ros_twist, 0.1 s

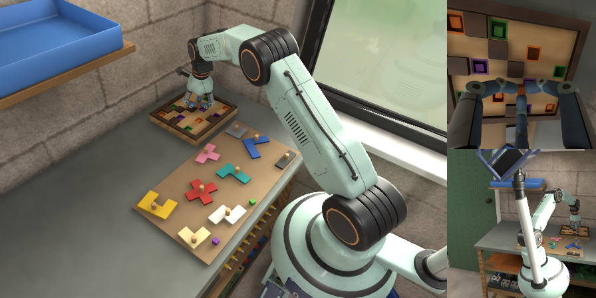R -355 -615 59, -14 -14 -98, -87 48 6, 13, tips 0 -15 133, 13 8 133, -11 7 132. Base. Camera 430 -88 737, -64 -33 -69, -51 86 7

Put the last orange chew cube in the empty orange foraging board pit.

twist: {linear: {x: -0.066, y: -0.143, z: -0.011}, angular: {x: -0.01, y: 0.02, z: -0.29}}
gripper: {position: 0.000}
thumb: {thumb_x: 0.000, thumb_y: 0.000, thumb_z: 0.000}
index: {index_x: 0.000, index_y: 0.000, index_z: 0.000}
middle: {middle_x: 0.000, middle_y: 0.000, middle_z: 0.000}
cmd_vel: {linear: {x: 0.000, y: 0.000}, angular: {z: 0.00}}
